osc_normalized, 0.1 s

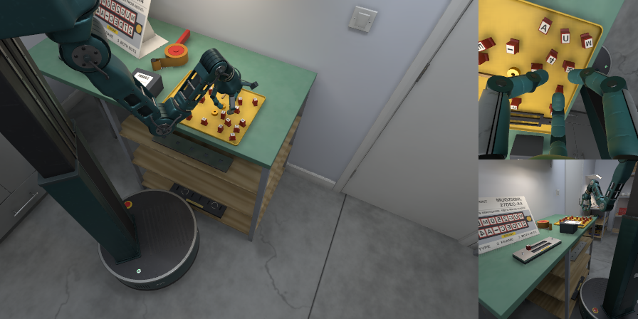R 457 50 1020, -2 -2 -100, -86 -50 3, 31, tips 0 -24 152, 20 12 153, -21 12 153. Base. Camera 195 -702 1836, 23 52 -82, 94 -34 5

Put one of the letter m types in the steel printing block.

[0.001, -0.143, -0.055, 0.017, -0.007, -0.116, 0.58, 0.000, 0.000, 0.000, 0.000, 0.000, 0.000, 0.000, 0.000, 0.000, 0.000, 0.000, 0.000]
